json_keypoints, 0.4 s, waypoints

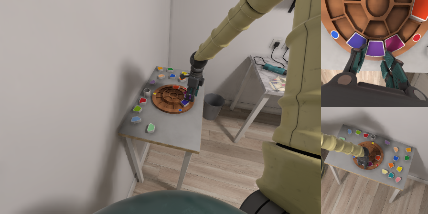R 707 -410 51, -1 0 -100, 68 -73 -1, 48. Base. Camera 129 -26 608, 68 -22 -70, -30 -95 0
{"arm": {"points": [707.3, -409.9, 170.8, 683.4, -384.6, 51.0, 729.8, -434.6, 50.6]}, "base": [0.0, 0.0, 0.000]}

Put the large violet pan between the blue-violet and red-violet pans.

{"arm": {"points": [706.5, -409.4, 165.5, 685.4, -387.0, 45.6, 726.6, -431.3, 45.3]}}
